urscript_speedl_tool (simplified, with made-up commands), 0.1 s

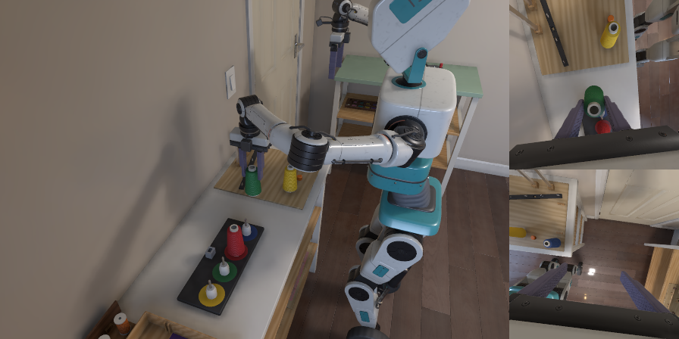R 329 599 1498, 0 100 0, 39 0 92, 128. L -33 751 973, 0 100 1, 93 0 -38, 47. Base. Camera 947, -2 60 80, 100 3 0

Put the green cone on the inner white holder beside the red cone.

right: speedl(in_tool([0.000, 0.000, 0.000, 0.00, 0.00, 0.00]), a=5)
right: rq_move(0)
left: speedl(in_tool([-0.220, 0.011, -0.078, 0.00, 0.00, 0.00]), a=5)
left: rq_move(172)
set_base([0.000, 0.000, 0.00])
